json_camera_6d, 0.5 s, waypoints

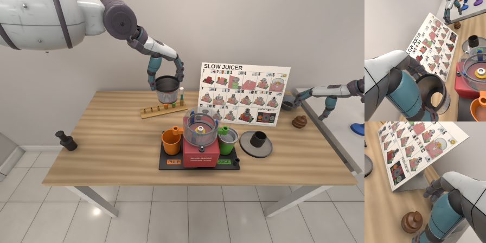R 626 -54 772, -2 67 74, -64 -57 51, 95, tips 21 0 153, 34 115 155, 9 116 155. L -62 -155 600, -1 67 74, -81 43 -40, 93, tips 22 -4 153, 34 -117 155, 9 -117 154. Base. Head 0 48. Camera 642, 0 -67 -74
{"right": {"position": [0.626, -0.054, 0.772], "rotation": [-0.766, 0.468, -0.442, -0.643, -0.574, 0.507], "gripper": 0.095, "thumb": [0.021, 0.000, 0.153], "index": [0.034, 0.115, 0.155], "middle": [0.009, 0.116, 0.155]}, "left": {"position": [-0.062, -0.155, 0.600], "rotation": [0.591, 0.601, -0.537, -0.806, 0.435, -0.401], "gripper": 0.093, "thumb": [0.022, -0.004, 0.153], "index": [0.034, -0.117, 0.155], "middle": [0.009, -0.117, 0.154]}, "base": [0.000, 0.000, 0.000], "head": [-0.001, 0.837]}

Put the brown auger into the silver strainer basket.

{"right": {"position": [0.626, -0.055, 0.772], "rotation": [-0.766, 0.468, -0.441, -0.643, -0.574, 0.507], "gripper": 0.095, "thumb": [0.021, 0.000, 0.153], "index": [0.034, 0.115, 0.155], "middle": [0.009, 0.116, 0.155]}, "left": {"position": [0.048, -0.101, 0.519], "rotation": [0.514, 0.635, -0.576, -0.857, 0.375, -0.352], "gripper": 0.078, "thumb": [0.021, -0.016, 0.154], "index": [0.034, -0.110, 0.156], "middle": [0.009, -0.111, 0.154]}, "base": [0.000, 0.000, 0.000], "head": [0.000, 0.836]}
